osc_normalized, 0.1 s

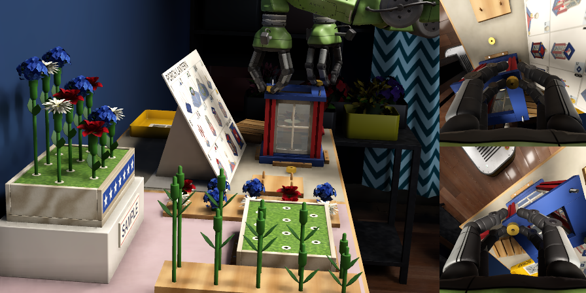R 490 -51 204, -6 4 -100, 56 83 0, 14, tips 18 -15 146, 18 15 146, -18 18 148, -18 -18 148. L 632 77 203, 1 7 -100, 96 -26 -1, 14, tips 19 15 147, 18 -15 147, -18 -17 147, -18 17 147. Base. Camera 608 1901 537, 8 -96 -26, -100 -9 3

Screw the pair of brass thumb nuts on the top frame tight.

[0.022, 0.014, -0.001, 0.008, -0.007, -0.347, 0.78, 0.000, 0.000, 0.000, 0.000, 0.000, 0.000, 0.000, -0.012, -0.004, 0.000, 0.008, -0.005, 0.017, -0.017, 0.000, -0.006, -0.007, -0.353, 0.78, 0.000, 0.000, 0.000, 0.000, 0.000, 0.000, 0.000, 0.000, 0.000, 0.000, 0.000, 0.000, 0.000, 0.000, 0.000]
